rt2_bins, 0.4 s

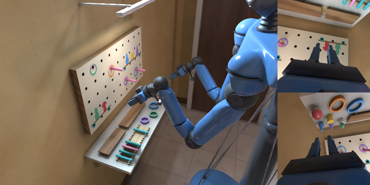R 513 -401 178, 76 0 -65, 0 100 0, 27. L 592 108 270, 74 0 -67, 1 100 0, 27. Base. Camera 143 951 949, 36 -76 -54, -91 -41 -5

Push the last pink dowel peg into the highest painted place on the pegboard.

0 128 128 128 128 128 128 181 112 166 64 128 128 128 181 128 128 128
